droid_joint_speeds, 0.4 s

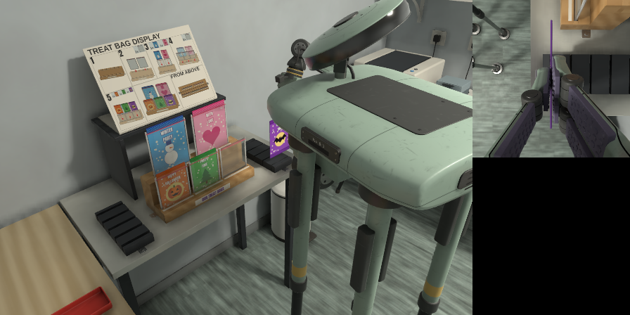R joints 84 101 -62 108 -45 102 -64, 571 -105 237, -9 42 -90, 98 21 0, 1. Torso joints 610. Base. Camera -517 619 862, 77 -37 -53, -46 -88 -6

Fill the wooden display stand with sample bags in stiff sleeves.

[-0.15, 0.28, 0.24, -0.52, 0.40, 0.26, 0.06, 1.00, -0.002, 0.000, 0.000, 0.000]
